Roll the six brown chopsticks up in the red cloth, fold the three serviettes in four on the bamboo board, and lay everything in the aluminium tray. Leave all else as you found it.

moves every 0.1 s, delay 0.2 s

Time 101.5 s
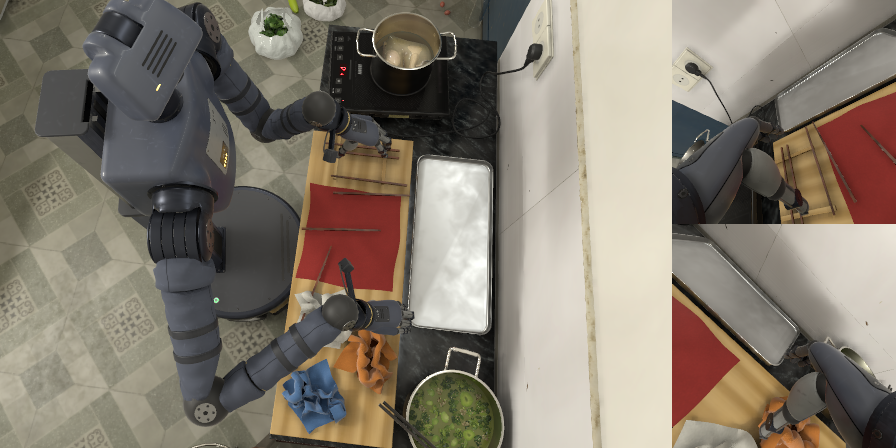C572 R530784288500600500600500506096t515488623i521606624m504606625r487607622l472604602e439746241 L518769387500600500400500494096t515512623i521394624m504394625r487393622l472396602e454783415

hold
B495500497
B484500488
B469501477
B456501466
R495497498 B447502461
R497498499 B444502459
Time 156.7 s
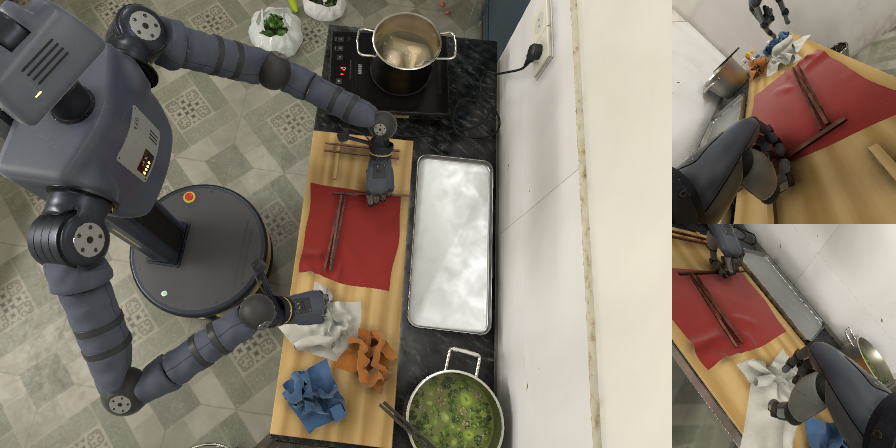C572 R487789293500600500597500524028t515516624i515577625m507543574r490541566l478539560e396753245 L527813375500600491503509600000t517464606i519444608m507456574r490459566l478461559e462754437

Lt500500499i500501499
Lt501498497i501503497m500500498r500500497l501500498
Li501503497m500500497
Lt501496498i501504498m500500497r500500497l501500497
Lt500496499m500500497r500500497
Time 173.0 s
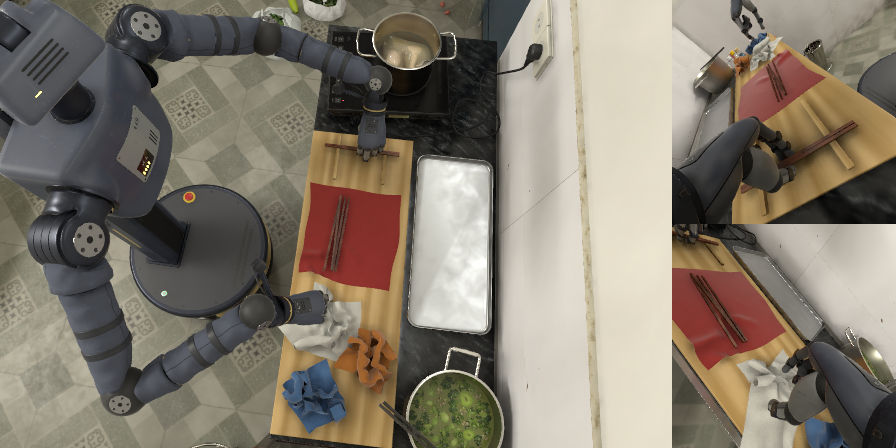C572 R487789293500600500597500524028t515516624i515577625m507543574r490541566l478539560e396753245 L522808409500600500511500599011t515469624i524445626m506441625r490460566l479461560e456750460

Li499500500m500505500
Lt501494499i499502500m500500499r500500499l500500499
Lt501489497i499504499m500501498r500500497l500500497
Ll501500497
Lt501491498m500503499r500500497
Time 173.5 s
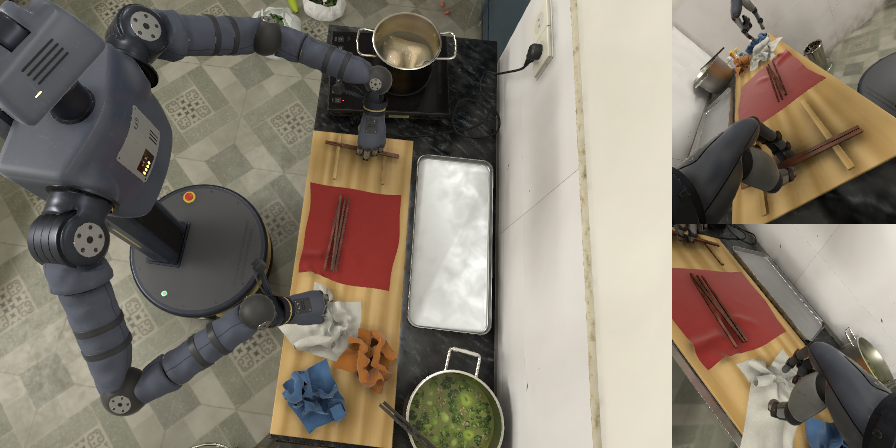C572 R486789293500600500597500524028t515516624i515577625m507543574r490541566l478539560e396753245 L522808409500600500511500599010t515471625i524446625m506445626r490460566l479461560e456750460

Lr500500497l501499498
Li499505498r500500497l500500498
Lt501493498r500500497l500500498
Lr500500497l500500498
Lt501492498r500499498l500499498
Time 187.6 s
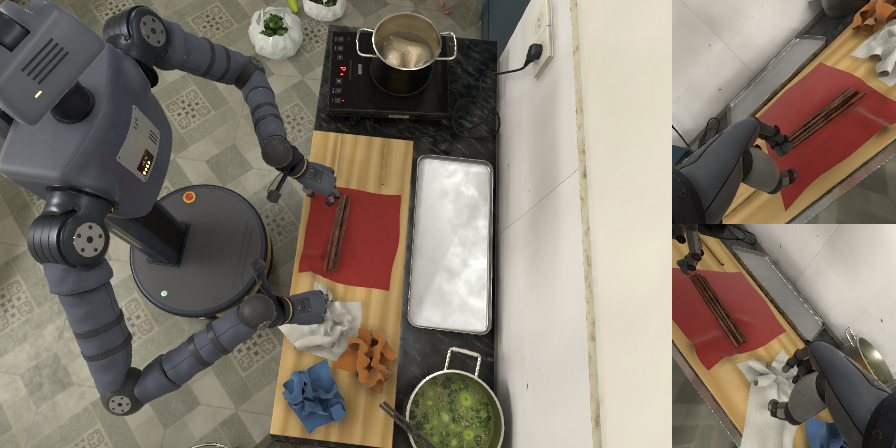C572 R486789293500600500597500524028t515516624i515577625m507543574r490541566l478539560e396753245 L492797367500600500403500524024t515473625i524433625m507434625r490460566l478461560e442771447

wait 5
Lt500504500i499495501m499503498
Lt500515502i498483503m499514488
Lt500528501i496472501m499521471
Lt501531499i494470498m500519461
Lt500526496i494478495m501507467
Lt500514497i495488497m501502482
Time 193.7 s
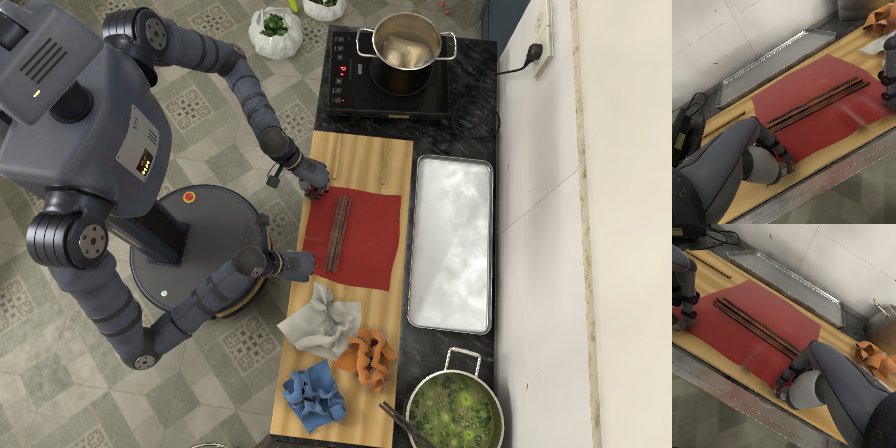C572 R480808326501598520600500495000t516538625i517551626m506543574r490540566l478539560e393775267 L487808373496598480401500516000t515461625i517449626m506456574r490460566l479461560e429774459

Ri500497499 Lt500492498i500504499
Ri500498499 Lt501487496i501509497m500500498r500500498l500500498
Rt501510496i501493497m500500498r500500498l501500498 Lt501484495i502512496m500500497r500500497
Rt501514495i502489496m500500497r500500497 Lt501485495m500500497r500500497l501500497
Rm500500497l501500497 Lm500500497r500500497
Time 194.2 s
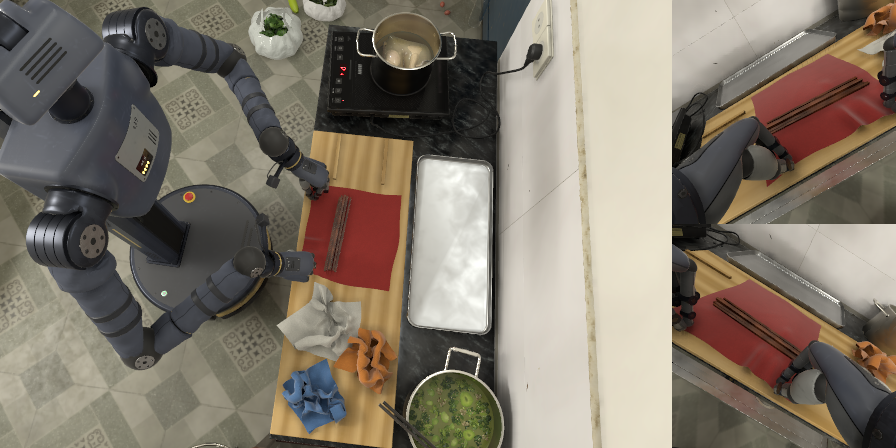C572 R480808326501598520600500495000t515540626i517552626m506543574r490540566l478539560e393775267 L487808373496598480401500516000t515460626i517450625m506456573r490460565l479461559e429774459

Rt501512496m500500497r500500497 Lm500500497r500500497l501499498
Rm500500497r500500497l501500497 Lm500500497r500500497l500500498
Rm500500497r500500497 Lm500500497r500500497l500500498
Rm500500497r500500497l500500498 Lm500500497r500500497l500500498
Rm500500497r500500497l500500498 Lm500500497l500499498
Rm500500497l500500498 Lm500500497r500499498l500499498
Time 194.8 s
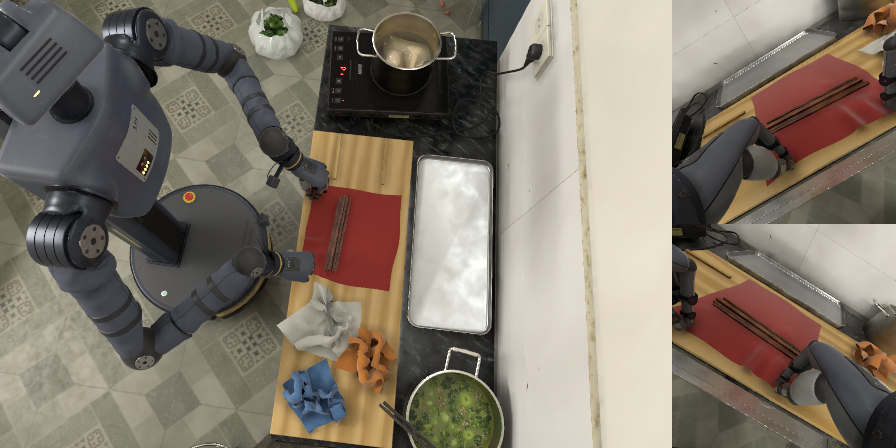C572 R480808326502598520600499495000t515542625i517552626m506544569r490540561l479539555e393775267 L487808373496598480401500516000t515459626i518450625m506456568r490460560l479460555e429774459

Rm500500497r500501498l500501498 Lm500500497l500499498
Rm500500497 Lm500499498r500499499
Rm500501498r499501498l500501499 Lr499499499l500499499
R501500500r499501499l500501499 L501502500m500499499r499499499
R502498500m500501499 L502500500r499499499
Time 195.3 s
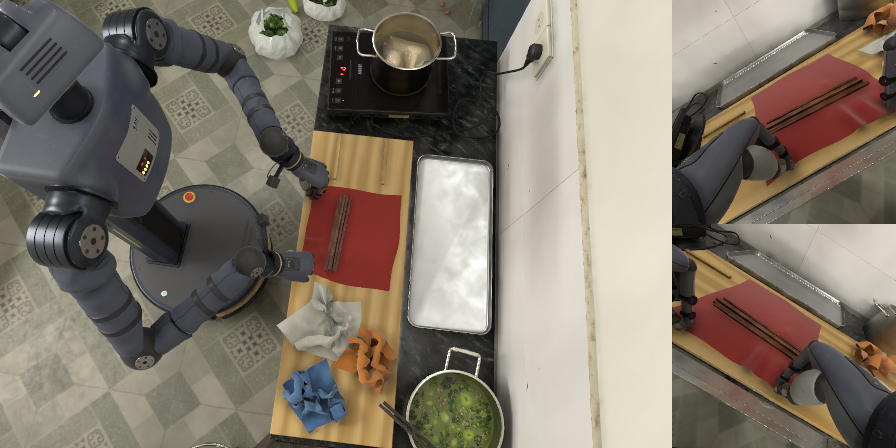C572 R480808326502598520600499495000t515542625i517552626m507544564r490541558l479540552e393775267 L487808373496598480401500516000t515459626i518450625m506456563r491459557l478459552e429774459

R503495500r500501499l500501499 L503496500r500499499
R503491500t501510496i501490496r500501499 L503492500r500499499
R503490499t501509497i501491497 L502489500
R503489499t501510497i501490497m500500501r500501500 L502488500
R503490499t501511496i502489496 L503490500
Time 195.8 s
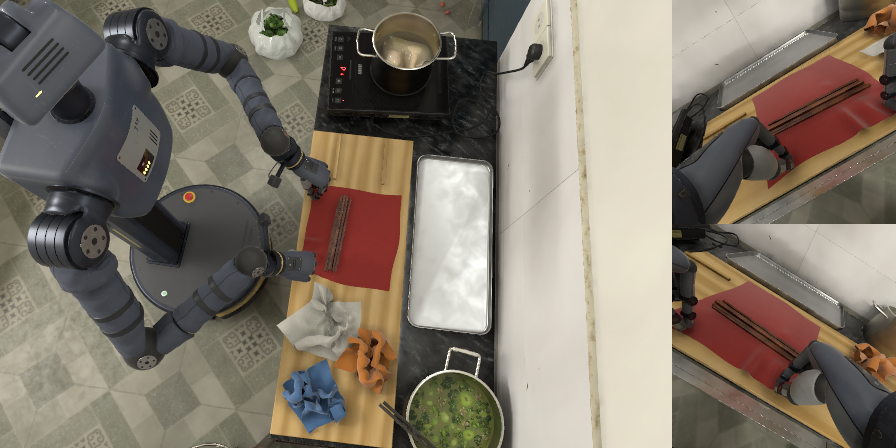C572 R481806326501598520600500495000t515542625i517552626m506545563r490542556l478542551e394775267 L488807373496598480401499516000t515459625i518449625m506455562r490458556l478458551e430773458

R502493500t501512496m500501500 L503493499t500495498i499503499m500501502r500500501l501501501
R501496501t501503499i500501500m500500501r500500501l501499501 L501495499t500497498i499501499m500501505r500501504l501502503
Ri500501501m500499505r500499504l501498504 L500498500i500501499m500501507r500502506l501502505
Rt501504499m500498507r500498506l501498506 Lt501496498i501502499m500501506r500501505l500501505
Rt501506498i500498499m500499507r500498506l500499506 Lt501497499i500498500m500500505r500501504l500501504
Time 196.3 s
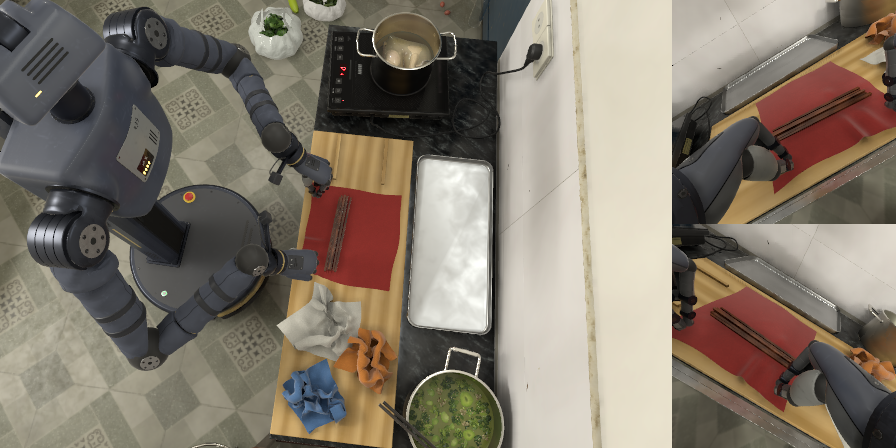C572 R482802326501598520600500495000t514539625i517549625m506545563r490543556l478542551e396774267 L489802372496598480401500516000t514460625i517449626m506456565r490458557l479459552e432773458

Rt501508498i501494498m500500503r500499503l500500503 Lm500500504r500500503
Rm499500500r499500500l500500499 Lt500497499r500500503l500500502
Rt501506498m500500498r500501498 Lm500500502r500500502
Ri501495498
Ll501500501
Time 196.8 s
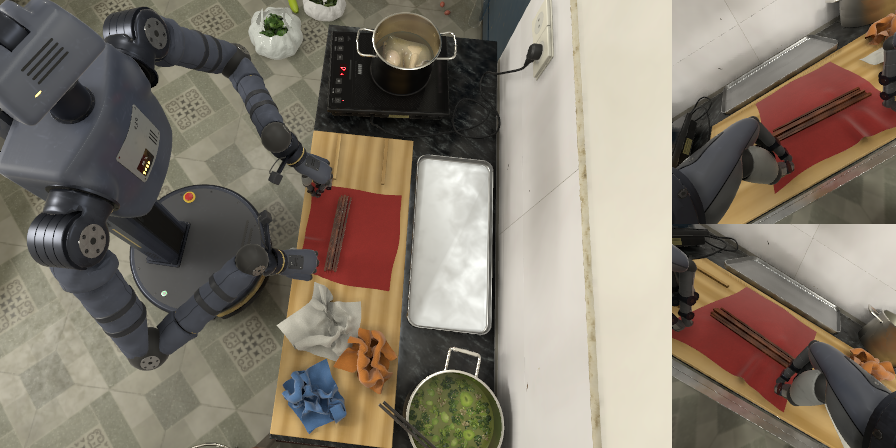C572 R482802326501598520600500495000t515541625i517552626m506544570r490541562l479540557e396774267 L489802373496598480401500516000t514462625i517450625m506456573r490459565l478461558e432773458

Rm500500499 Lt500496499r500500501
hold
Rt500505498l500501499
hold
hold
Ri501496499
Rt501505498
hold
hold
Rt500504498
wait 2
Rt500502499i500498499l501500500 Lt501498499i500496501
Rt500494500i499507501m500500503r500500502l501499502 Lt500505500i499490502
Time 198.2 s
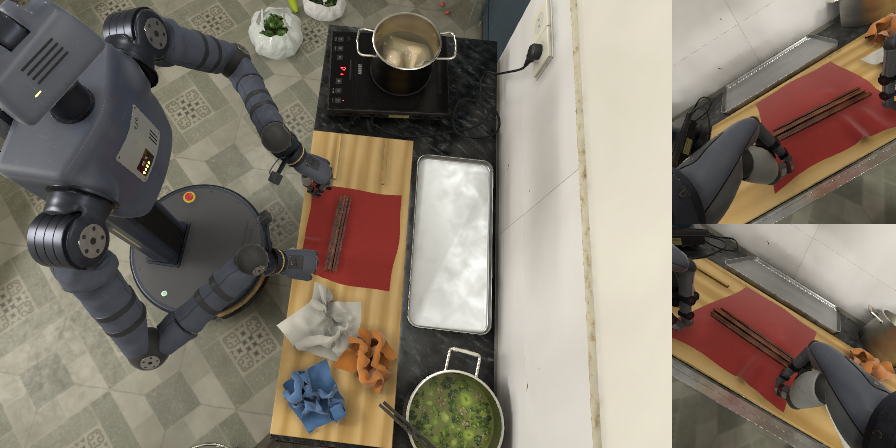C572 R482802326501598520600500495000t515541624i518552626m506544568r490541561l478541555e396774267 L489802373496598480401500516000t514462625i517450625m506456574r490459566l479461560e432773458

Rt500486500i498516501m500500505l500499504 Lt500512499i498483501
Rt500483500i498518500m500500505l500499504 Lt500514499i498482501
Rt500488500i498512499r500500502 Li498485500
Lt500505500i499494499
Rr500500502
Rt500500501r500499501 Lt501500500
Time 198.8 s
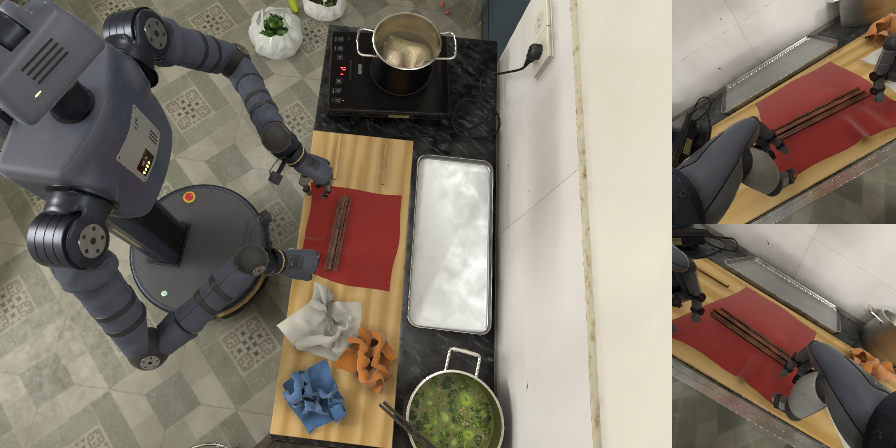C572 R482802326501598520600500495014t514527624i516567626m506544573r490541563l479539559e396774267 L489802373496598480401500516013t514473624i516434627m506456574r490459566l479461560e432773458

Rr500499501
Rr500499501
Lt500499500
Rt501501500
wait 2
R500501500t500501500 L500501500
R500502500500500501500 L500502500
R500504501500500502500 L501504500500500501500
R500506501501500502500 L501507500500500502500
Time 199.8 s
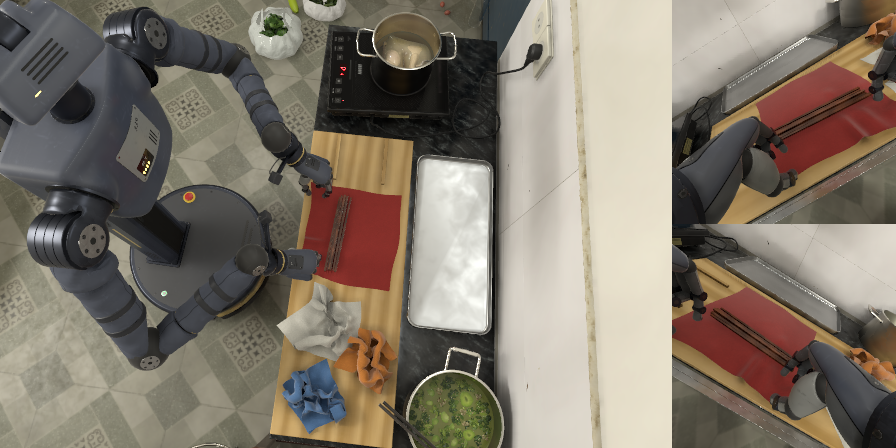C572 R482802326501598520600500495017t515525625i515570625m506544574r490540566l479539559e396774267 L489802373496598480401500516016t515475624i515431626m506456574r490459566l479461560e432773458

R500508501501500502500 L502508499500500502500
R500508501500500502500e503500500 L501508499500500503500
R500508502500500502500 L501508499
R501508501500500502500 L501508500500500502500
R500507502500500502500 L501507500501500502500
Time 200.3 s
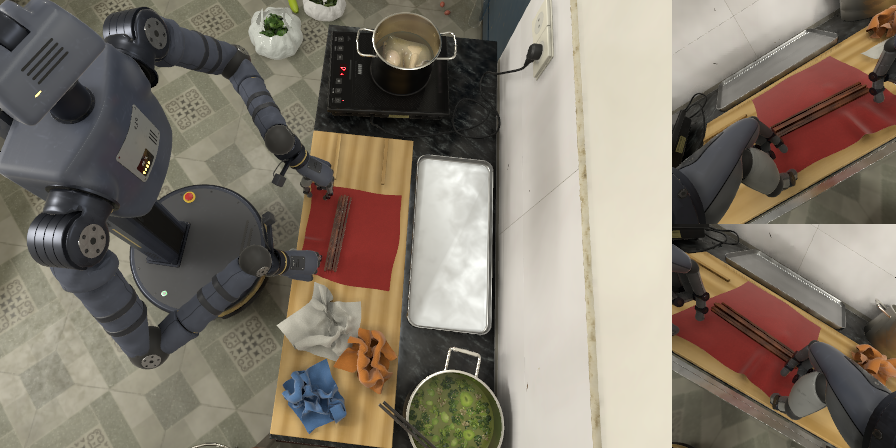C572 R482805327498598521600503495016t515525625i515570625m506544574r490540566l479539559e397774267 L489805372494598480401497516016t515475624i515431626m506456574r490459566l479461560e432773457

R500505501500500502500 L501505500
R500504500 L500504500500500501500
Ri500499501 L500504500i500499500
hold
Ri500499500 Li500499500
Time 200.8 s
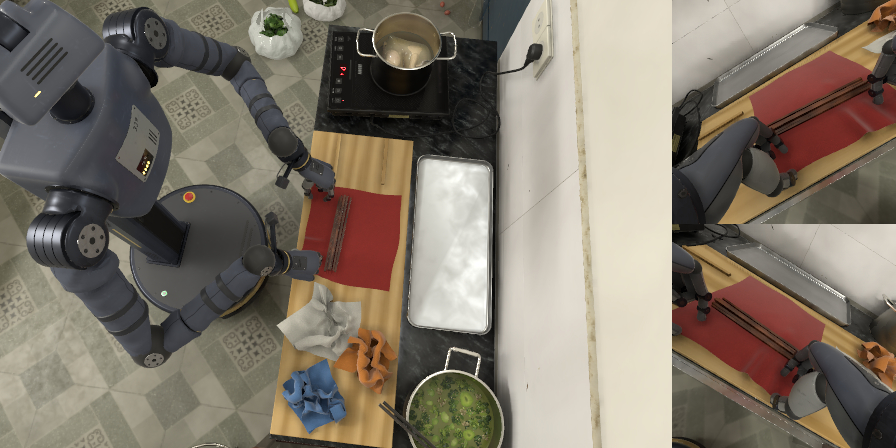C572 R482808327495598521600506495016t515525625i515570625m506544574r490540566l479539559e398775268 L490808372491598480401494516015t515475624i515432625m506456574r490459566l479461560e432773456

R499504500
R499504500500500502500t500506500i500493500 L500504500501500502500t500496500i500504500
R500504500500500504500i500495500 L501504500501500504500
R502504500500500505500t500506500i500495500 L502504500501500505500t500496500e507497499
R502504499500500505500t500505500i501494500 L502504500501500505500t500497500i500504500
R502504499500500505500t499505500i500495500 L501504500501500505500t500497500
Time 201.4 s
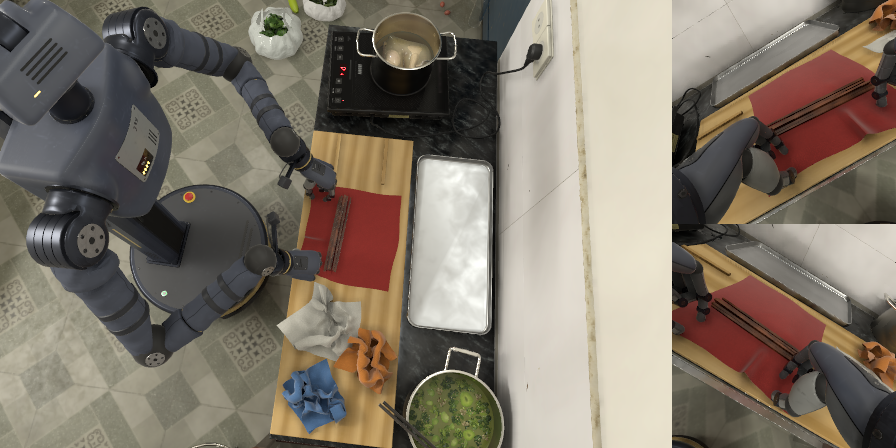C572 R483808327494597521600507495010t515529625i515565626m506544574r490540566l479539559e399775268 L490808372489597480402492516011t515472624i515435625m506456574r490459566l479461560e433773456

R501504500500500505500t500505500i500495500 L501504500501500505500t500497500i500503500
R501504500500500505500t500505500i500495500 L502504500501500504500t500497501i500503501
R502503500500500505500t500505500i500496501 L502504500501500504500t500497501
R502503500500500505500t500505499i501496500 L501504500501500505500t500496500i500502501
R502503499500500504500t500506500i501495500 L501504500501500505500t500494499i501504500
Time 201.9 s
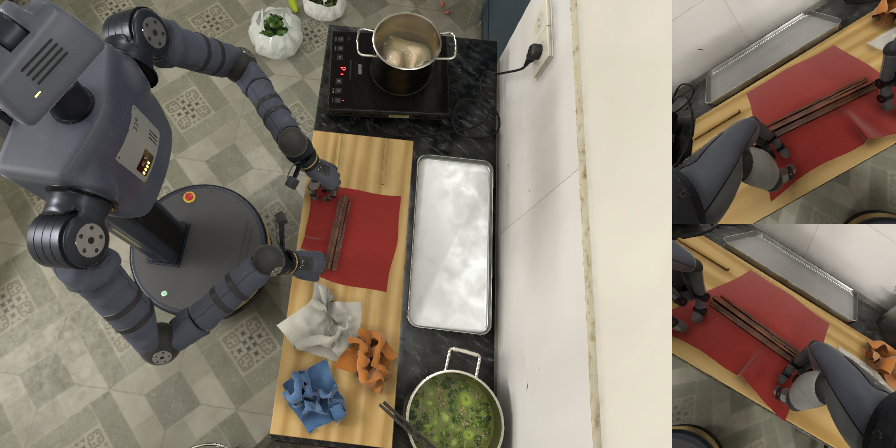C572 R484808327487597522599515495000t515537625i516556625m506544574r490540566l479539559e403774270 L492808372483597481402485516004t515468624i516441625m506456574r490459566l479461560e436772454

R502503500500500503500t500506500i501495499 L501504500501500504500t499494499i500504500
Rt500506499 Li500503501
Rt500508499 Lt500497500i500502500
Rt500506498i500499500 L499503501t500496500i500503500
Rt501511497i501494498m500500499r500500499l500500499 Lt500495500i500504499
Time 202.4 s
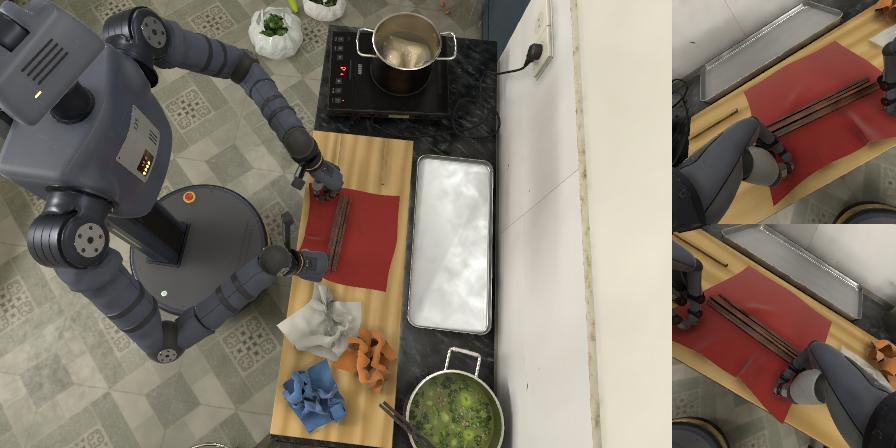C572 R485808327482596522598520495000t515540626i517551625m506544574r490540566l479539559e406774271 L493808372477596482403480515000t515461624i517449625m506456574r490459566l479461560e438772453

Rt502516495i502488496m500500497r500500497l501500497 Lt500494500
Rt502516495 Lt501493499i501503499
Rm500500497r500500497 Lt501492499
R499502500t502516495i502488495m500500497r500500497l500500498 Lt501493497i501504498
Ri501488495m500500497r500500497l500500498 Lt501489496i501509497m500500498r500500497l500500498
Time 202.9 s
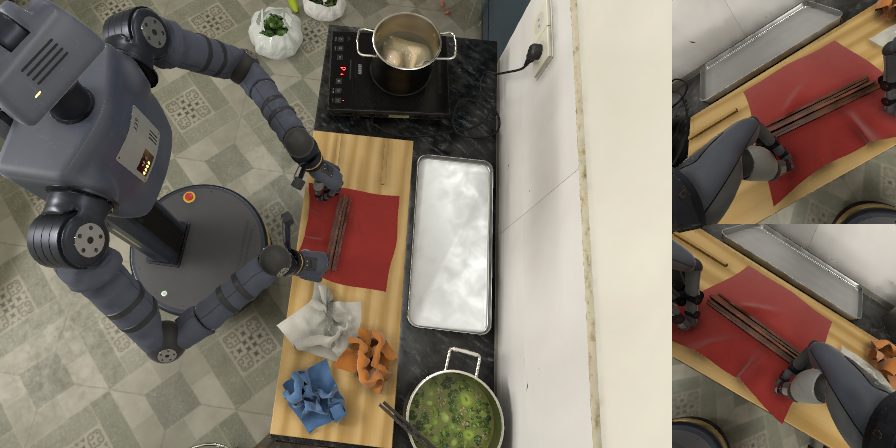C572 R485808327482596522598520495000t514541626i518550625m506544571r490540563l479539557e406774271 L492809372477596482403479515000t514460626i517450625m506456574r490459566l479461560e438772453

Rm500500497r500500497l500500498 Lt501487495i501511496m500500497l500500497
Rm500500497r500500497l500501498 Lm500500497r500500497
Rt502516495m500500497l500501498 Li502511496m500500497r500500497l501500497
Rm500500497r500501498l500501498 Lm500500497r500500497
Rm500500497l500501498 Lm500500497r500500497l501499498
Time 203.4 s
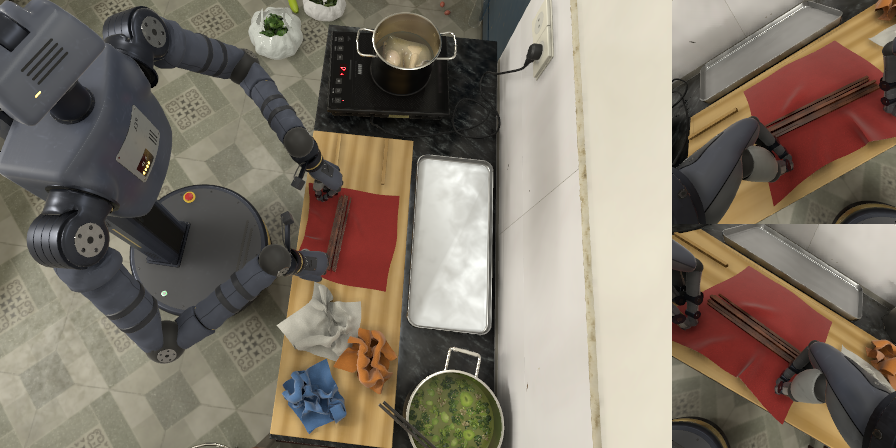C572 R485808327482596522598520495000t514541626i517551625m506544566r491540559l479540553e406774271 L492809372477596482403479515000t514459625i517450625m506456571r490460563l479461557e438771453

R498502499m500501498r499501499 L498502501t502486496i502511496m500500497r500500497l500500498
R497502500r499501499l500501499 L495502501m500500497l500500498
R495502500 L493502501m500500497r500499497l500500498
R493502500r500501499 L492502501i501512495m500500497l500499498
R493502500r500502499 L491502502m500499498
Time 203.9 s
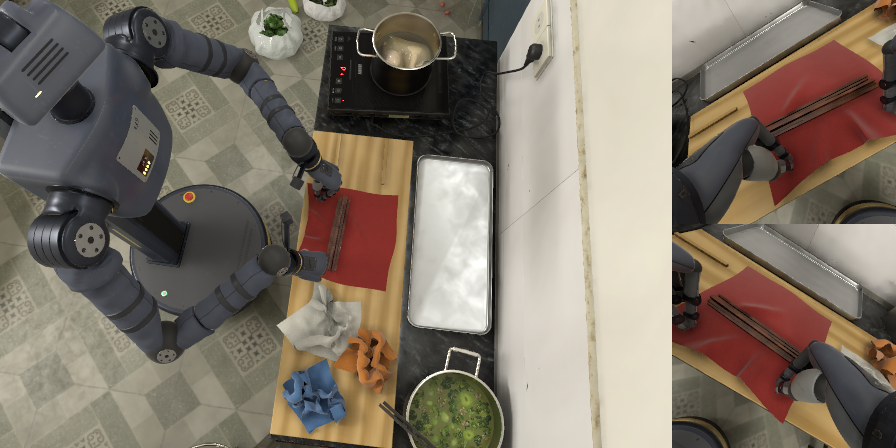C572 R484808327482596522598520495000t513542626i517551626m506545563r490541557l478541551e405774270 L491809372477596482403479515000t514460625i518450625m506456566r490460559l479460553e438772453

R493502500 L491502502m500499498r499499499l500499499
R494502500 L491502502m500499499l500499499
R494502500 L491502501r500499499
R493502500 L491502501r500499499
R493502500 L491502501r500499499
